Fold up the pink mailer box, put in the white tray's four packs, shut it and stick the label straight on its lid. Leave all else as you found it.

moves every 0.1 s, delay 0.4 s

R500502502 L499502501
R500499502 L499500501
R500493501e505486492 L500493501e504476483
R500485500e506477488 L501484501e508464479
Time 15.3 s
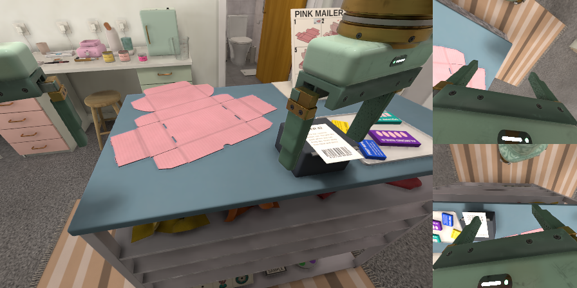C539 R539539293500600500409500459110e600517313 L443542296499600500409499459110e397502244 E475541

R501478499501500500500e507471486 L501477499501500500500e509460478
R500474500e506468486 L500474500e509460478
R498475502e507468486 L500475502e509462480
R499478502e507471486 L500479503e508465481
R499481501e507475487 L500483503e506469482
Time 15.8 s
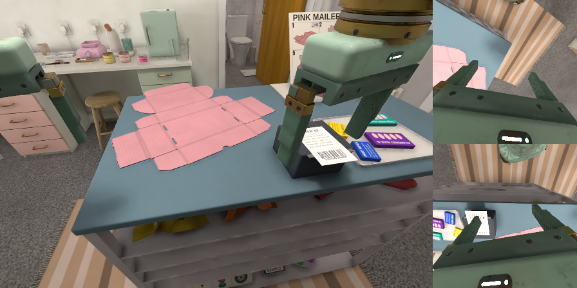C539 R539538295500600501409501459110e600516314 L441541297498600501409499459110e398499244 E475541

R499483502e507477488 L499484503e504471482
R498482502e507476488 L499483502e504470482
R499482502e508475488 L499482502e504470482
R499482502e508475487 L500482502e504470483
R499482502e508475487 L499483504e504470483
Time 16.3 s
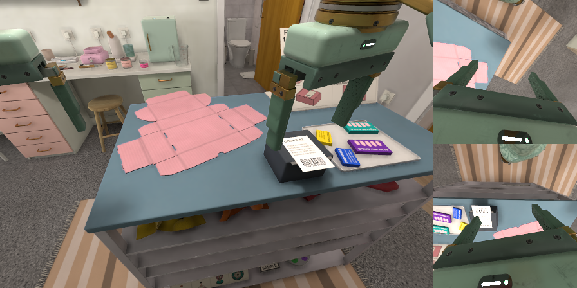C539 R536537301501600501409501459110e599515315 L439540303499600501409499459110e400497246 E475541

R498481502e508474488 L499483504e504470483
R498481503e508474488 L499482504e504469483
R498484503499500500500e509475488 L499485504e503470484
R498491503e509481489 L499491504499500500500e501475485
L499499504
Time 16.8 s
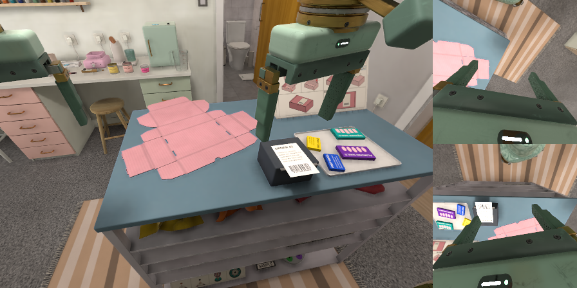C539 R534538306501600501409501459110e597514316 L436541309499600501409499459110e401498250 E475541

hold
L499501504
hold
hold
E504499
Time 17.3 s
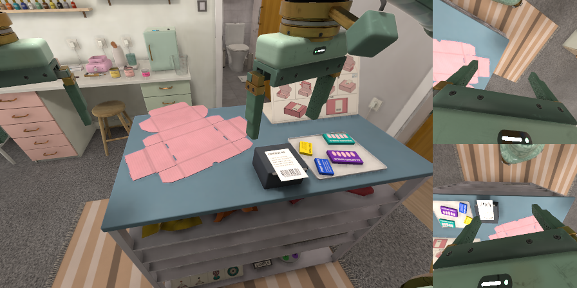C539 R532541310501600501409501460110e596514318 L435544313498600500409498459110e401500253 E475541

E524494
E553487
E579481
E587479
E574483
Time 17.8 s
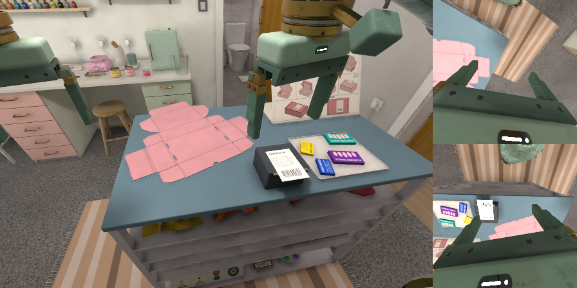C539 R534540310501600501408501462110e598514315 L437544314498600500408498462110e402500256 E477541

hold
hold
hold
hold
hold
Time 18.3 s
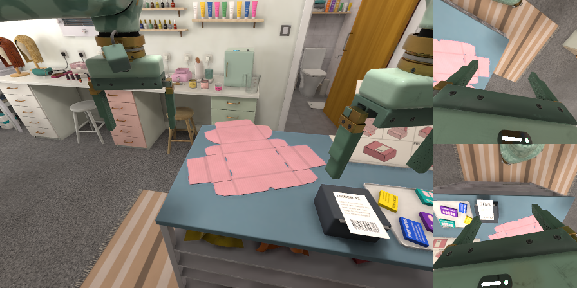C534 R562543292501600500400501499110e625516273 L474546332498600500400498499110e420502291 E499535

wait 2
R497502498496508502500 L501501516507494499500
R494505493492518503500 L502501533516487497500
R492508488486529502500 L503497553526482494500
R490509485482536500500 L503490568534479492500
R490510485479539497500 L505482573538481489500
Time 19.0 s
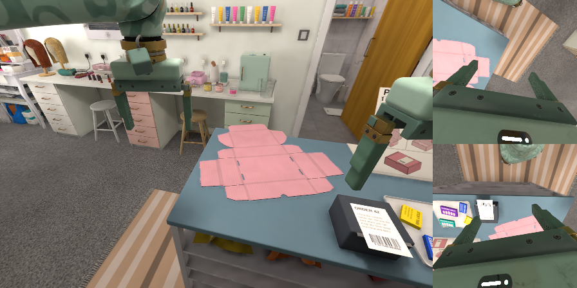C533 R564543290501600500400501503110e626517271 L477546333499600502400499500110e422502293 E500535

R491510486477540495500 L508474571539487486500
R492507488476540491500 L512468564539493484500
R492504491476538488497 L518462555538499483500
R490506498477538486500 L526456543536506481500
R487511508480538486500e501512502 L533452531533512480500e483504495
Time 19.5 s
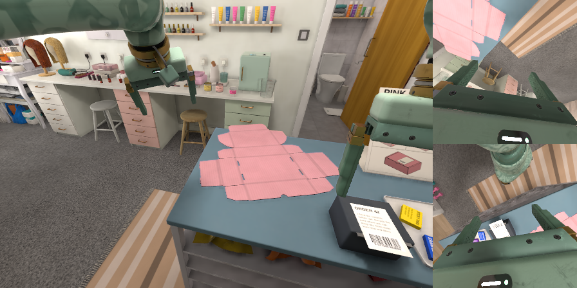C533 R559547282493596472419511558110e625525276 L479541363504585553406521473110e420505294 E500535

R482519523485539486500e501512502 L538455517529517479500
R477525535489541487500 L542459505526521477500
R474526541492542489500 L542460492522525472500
R473525544493542490500 L538460482519528468497
R473524547491542491500 L526458475515528465500
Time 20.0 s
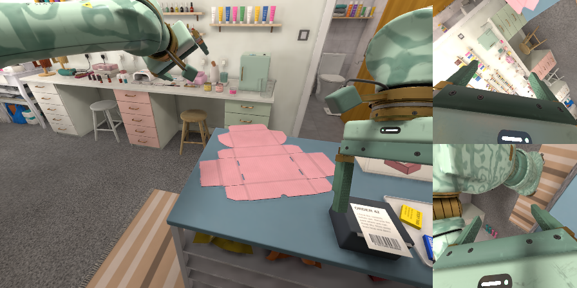C533 R553552281482581444481553583107e622532282 L492519384532532589421561506110e417513297 E500535

R472525550489543492497 L514458470511528463500
R473526554487544492500 L507462465506530464500
R477525555487544492500 L503467463501532466500
R483524556489545491500 L494470467496533466500
R490524557491545490500 L483473475491532465500
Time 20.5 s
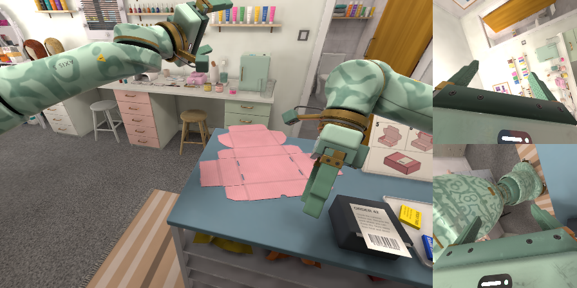C533 R540566302456576452551565557106e616543288 L511497374571475566479581554107e417541304 E500535

R495525559492545490500 L471473484489530463500
R498525560492545492500e502502499 L462473489489529462500
R500520559492546495500e504500498 L453476494491528461500
R502515555493545497497 L447480496492527460500
R504509543491543499500 L441487499494527459500
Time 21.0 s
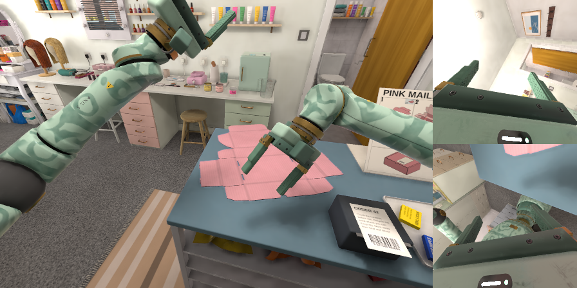C533 R531579330440577478580558484104e610550293 L507480356567432529558573537107e425562304 E500535

R506505531487541500500 L438494500497527459500e539526492
R508504521483541501500 L436502500501527459500e537522492
R508505514480540502500 L435510499505527460500e532517492
R508505510479541503500 L435519493512526461500
R508504509479539504500 L441524485517522464497
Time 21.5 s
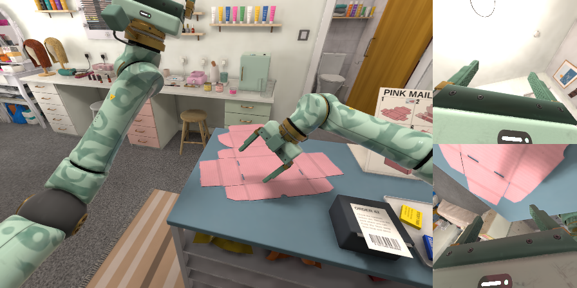C533 R532586355442580512543543420101e606552295 L479469352519404519598516486107e440575302 E500535

R506503508483532504500 L463523472521505478500
R504503507488523503500 L492517461521486495500
R502502505494513501500 L522509459518472510500
L546504462515464519500
L562507465516461523500e483500500
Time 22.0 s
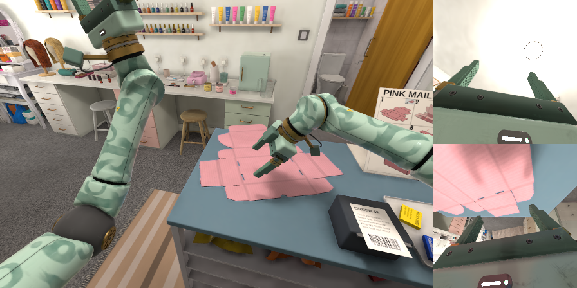C533 R536589360449584521474508404101e606552295 L447476346461408505574465442104e448581299 E500535

L569515470518462525500
L571525475521465526500
L571536479525467527500
L568548485528470527500
L564558491530472528500
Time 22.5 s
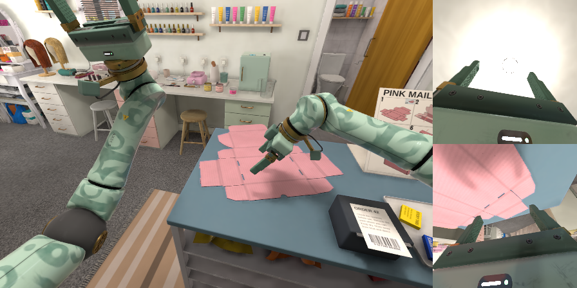C533 R537589360451585522459500409101e606552295 L465481323495408462599501486104e440580300 E500535

L555568497532476530500
L545576502534480531497e469479501
L532584509535484532500e471476500
L520588516535488534500
L502588522535491536500
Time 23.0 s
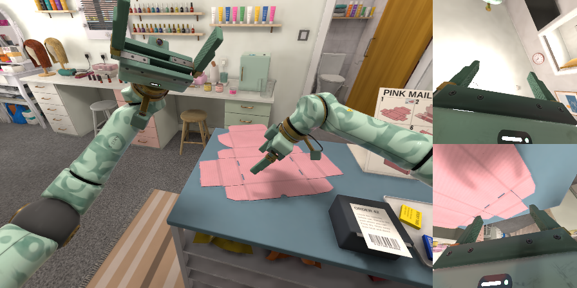C533 R537589360451585522459500409101e606552295 L501504312560446441580536549104e427573301 E500535

L485587527535495538500
L468582533534498540500
L455576537533501541500
L442566540531504542500
L434554542528505542500
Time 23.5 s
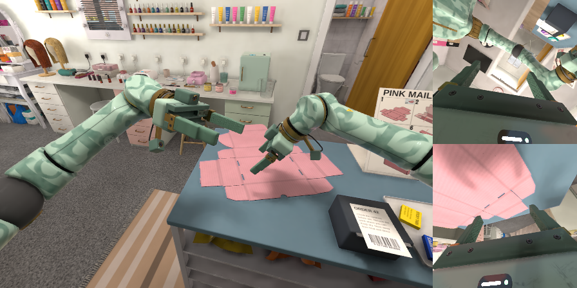C533 R537589360451585522459500409101e606553295 L511548318582529450543526586101e416558302 E500535

L442536535522506536500
L457521526515505527500
L477510515508503516500
hold
hold
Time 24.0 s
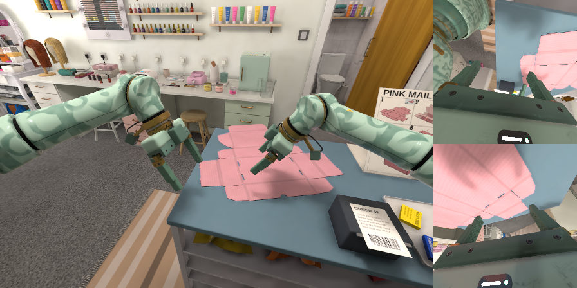C533 R537589360451585522459500409101e606552295 L483583337532593485538502592101e412540302 E500535

hold
hold
hold
R500502504 L501501504
R500503506 L502502505
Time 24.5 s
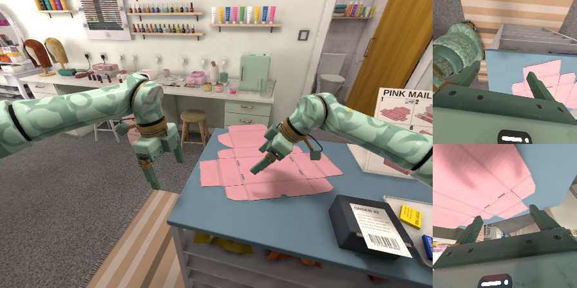C533 R537589360451585522459500409101e606552295 L474587342513599495542499591101e412537302 E500535

hold
hold
hold
hold
B500502498
B500506495
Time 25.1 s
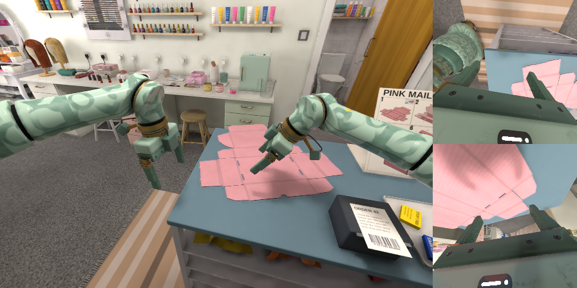C533 R537589361451585522459500409101e606553296 L475587342513599495541499591101e413537302 E500535

B501511491
B501515487
B502519483
B502523479
B502528475
B503532472
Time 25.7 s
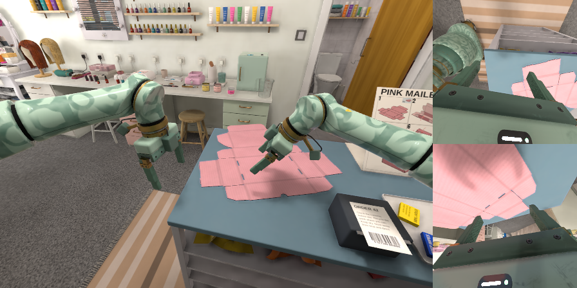C533 R537589361451585522459500409101e606553296 L475587342513599495541499591101e413537302 E500535

B504536469
B504539465
B504543462
B504546459
B505549456
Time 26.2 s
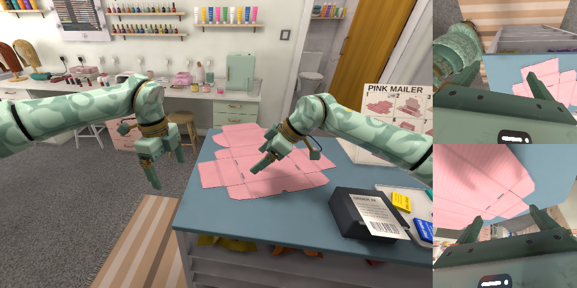C533 R537589361451585522459501409101e606553296 L475587342513599495541499591101e413537302 E500535

B506553453
B506556450
B506558449
B507561446
B508563444
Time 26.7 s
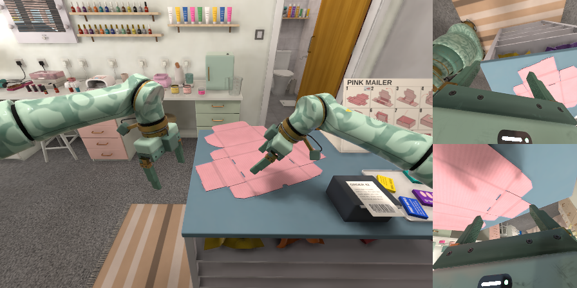C533 R537589361451584522459500409101e605553296 L475587342513599495541499591101e413537302 E500535

B508565442
B508567441
B508569439
B508569438
B508571437
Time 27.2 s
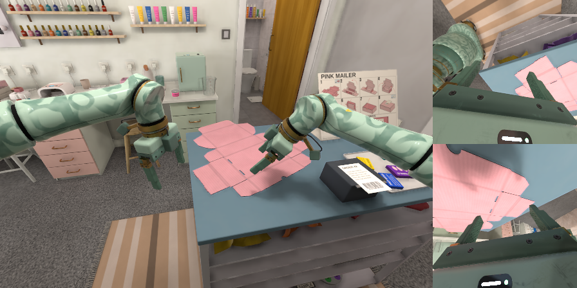C533 R537589361451585522459500409101e606553296 L475587342513599495541499591101e413537302 E500535

B509572437
B509573436
B509572436
B509571436
B510572435
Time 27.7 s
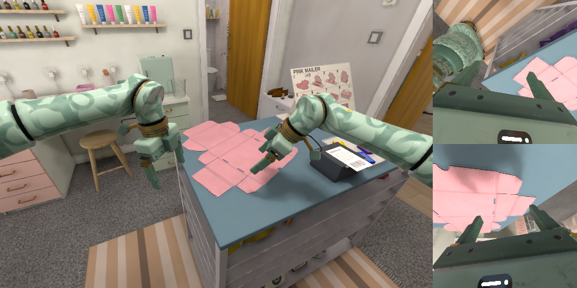C533 R537589361451585522459501409101e605553296 L475587342513599495541499591101e413537302 E500535

B511573435
R500489484 B509571437
L500495486 B507570437
R499499496 B506569438
R497507506 B507567441
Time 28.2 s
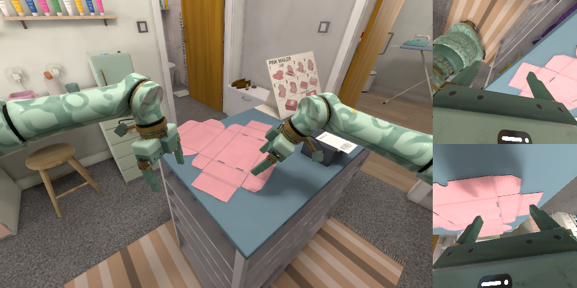C535 R537590354452585521459499409101e609551282 L475587335513599493541501591101e410535289 E500535

R498504504499500500500 B508564445
B508562446
B507558448
B506556450
B506553452
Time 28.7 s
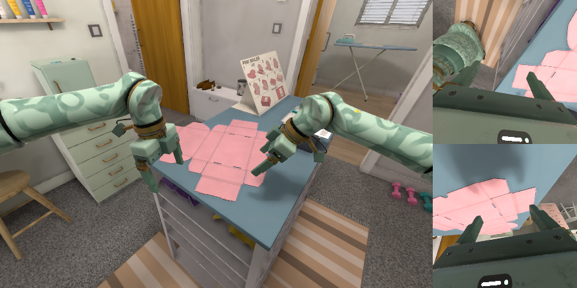C535 R537589354452585522459500409101e609551286 L475587336513599494542500591101e410536293 E500535

B506551455
B505548458
B504545460
B504540464
R501503504 B504537467
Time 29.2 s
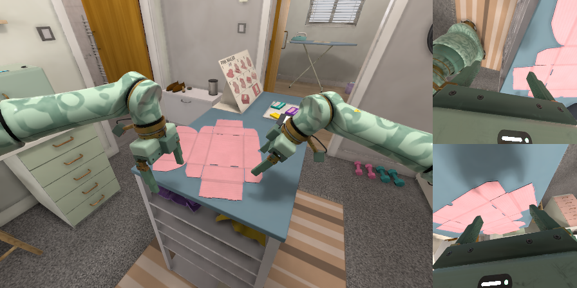C534 R537589355451585522459500409101e609551287 L475586336513599494542500591101e410536294 E500535

B503533471
B503529474
B503526477
B502522480
B501518484
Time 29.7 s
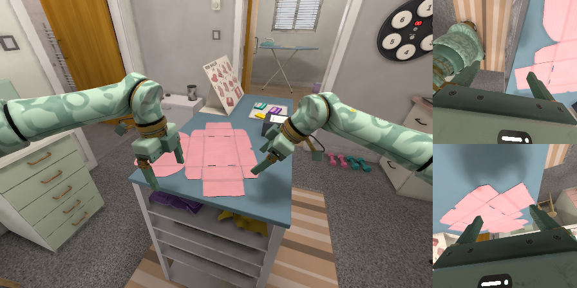C533 R537588360451584523459501409101e607553296 L475586341513599495542499591101e412537303 E500535

B500513489
B500509493
B500504496
B501504496
R501501504 B501509493
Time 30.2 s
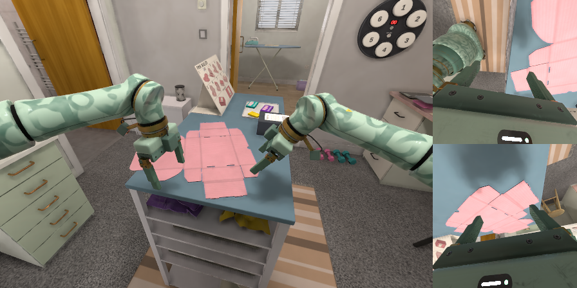C533 R537589361452585522459500409101e606553295 L475587342513599495541499591101e413537302 E500535

B503518486
L499501504 B504527479
R498501504 L499501504 B505535473
B507542467
B508549462
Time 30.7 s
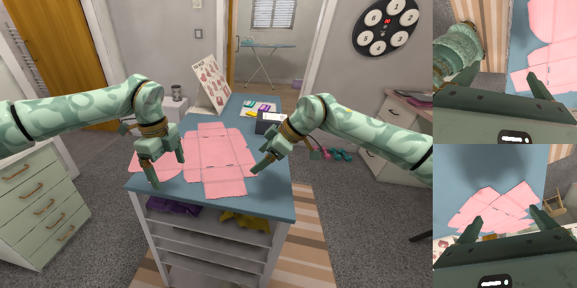C533 R537589361451584522459500409101e605553296 L474587342513599495541500591101e412537302 E500535

B510555457
B511560453
B511564450
B512567447
B513568446
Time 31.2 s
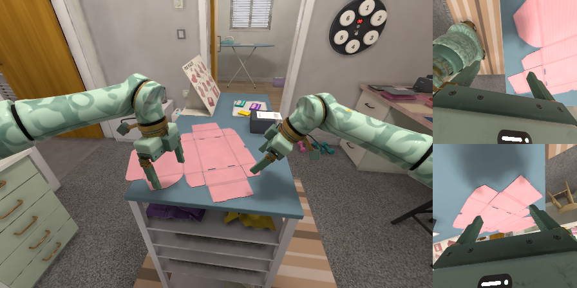C533 R537589361451585522459500409101e605553296 L475587342513599495541499591101e413537302 E500535

B513570445
B512569446
B513569446
B512566449
B513563451
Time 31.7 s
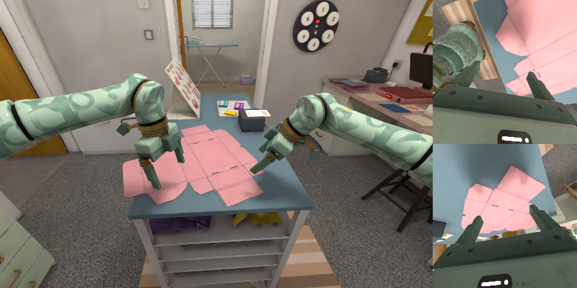C533 R537589361451585522459500409101e606553296 L475587342513599495541499591101e413537302 E500535

B512558455
R501492487 B509552459
L501497491 B506544465
B505537471
B505531476
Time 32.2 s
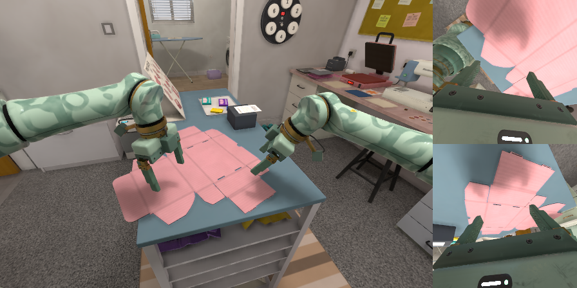C535 R537590355452585522459499409101e609551285 L475587336513599494541500591101e410536292 E500535

B504524481
L500499498 B501515488
hold
hold
hold
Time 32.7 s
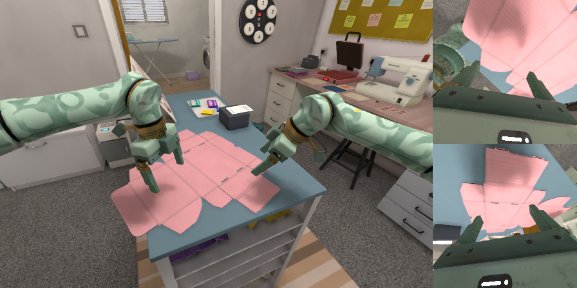C535 R537589355452585522459500409101e609551286 L475587336513599494542500591101e410536294 E500535

hold
hold
B501503498
B503510492
B506521483
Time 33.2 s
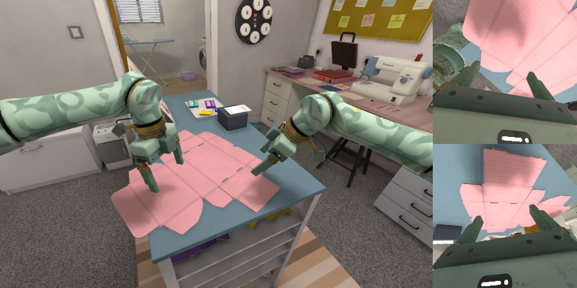C535 R537589355451585522459500409101e609551287 L475586336513599494542500591101e410536294 E500535

B509533474
B513543466
B516552459
B518557455
B519561452
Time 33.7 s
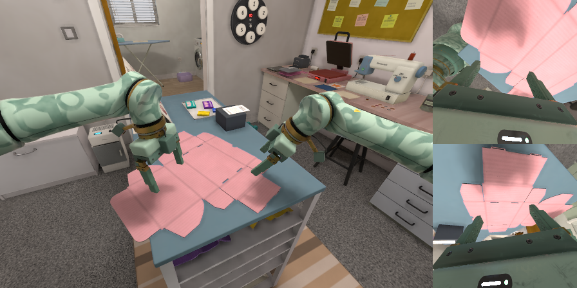C534 R537589355451585522459500409101e608551287 L475586336513599494542500591101e409536294 E500535

B519563450
B519562450
B518559453
B518555457
B517548461
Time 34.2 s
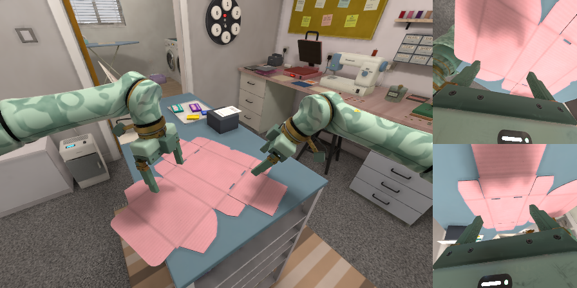C534 R537588356451584523459501409101e609552290 L475586337513599495542499591101e410536297 E500535

B513537469
B507521486
B503500509
hold
hold
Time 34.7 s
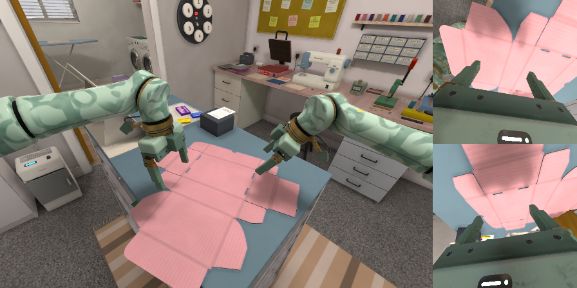C534 R542589356451585522459500409101e615551286 L480586337513599494542500591101e419534296 E500535

hold
hold
hold
hold
hold
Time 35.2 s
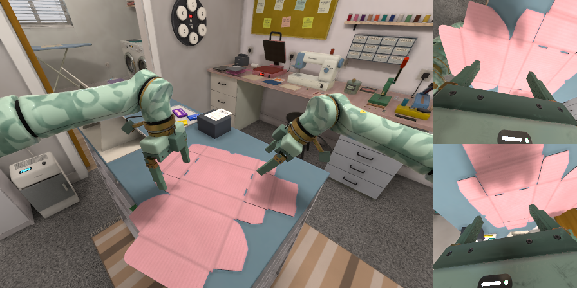C534 R542588357451584522459500409101e614552289 L480585338513599495542500591101e419534299 E500535

hold
hold
hold
R499510510501500502500 L505508511500500500480
R494518518501500503500 L507514520500500500460
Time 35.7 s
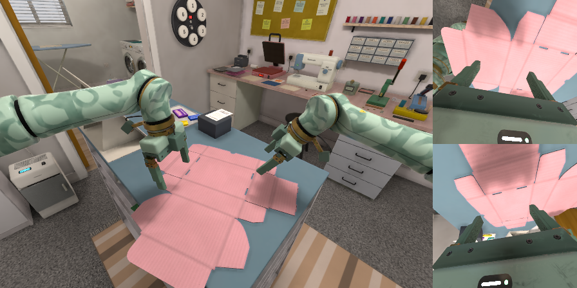C534 R542588358451585522459500409101e616552289 L480586338513599495541499591101e421535299 E500535

R488527528501500505500 L509523531500500501463
R485532534502500506500 L509528539500500501460
R488533529502500505500 L511531543500500501465
R492531520502501503500 L511531542500500500479
R497526511 L508531531
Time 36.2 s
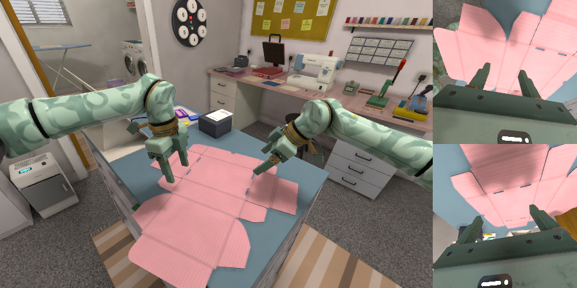C534 R540594364448582523459500409101e611556292 L483591345513599495541499591044e427537302 E500535

R500522506 L505530521
R501516504500500500500 L502526512
R501513503 L502521507
R501508503 L502516506
L502513506500500501500
